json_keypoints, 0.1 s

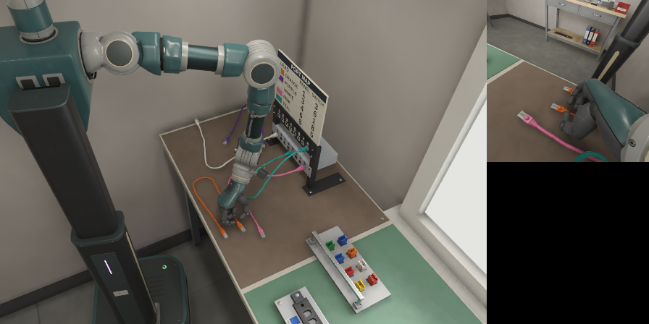R -100 -419 834, -39 -17 -91, -39 92 -1, 7, tips 18 31 106, 18 62 108, 6 43 74, -10 40 66, -21 39 60. Base. Camera -835 -306 1908, 67 -12 -73, -18 -98 0
{"arm": {"points": [-53.6, -398.3, 943.1, -94.7, -431.0, 834.4, -105.1, -406.5, 834.2], "thumb": [17.7, 31.2, 106.1], "index": [18.0, 62.4, 108.0], "middle": [5.7, 43.2, 74.1], "ring": [-9.9, 40.0, 66.3], "little": [-21.2, 38.9, 59.6]}, "base": [0.0, 0.0, 0.000]}

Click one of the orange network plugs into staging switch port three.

{"arm": {"points": [-58.0, -400.1, 942.5, -100.6, -436.2, 835.4, -111.8, -411.6, 835.1], "thumb": [17.6, 30.9, 106.4], "index": [17.8, 62.7, 108.1], "middle": [5.6, 43.2, 74.2], "ring": [-10.0, 40.1, 66.7], "little": [-20.6, 39.0, 59.6]}, "base": [0.0, -0.1, 0.000]}
